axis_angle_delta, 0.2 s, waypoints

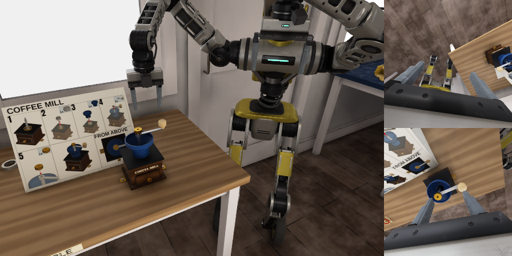R 376 -422 276, 1 0 -100, -50 86 0, 70. L 402 -26 442, 0 0 -100, 0 -100 0, 110. Base. Camera 1094 -90 637, -84 -20 -50, -24 97 0

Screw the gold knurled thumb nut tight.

right position: -0.7 0.4 0.5; rotation: -0.01 -0.01 1.00 1.6
left position: 0.1 0.0 0.0
base: 0.0 0.0 0.0
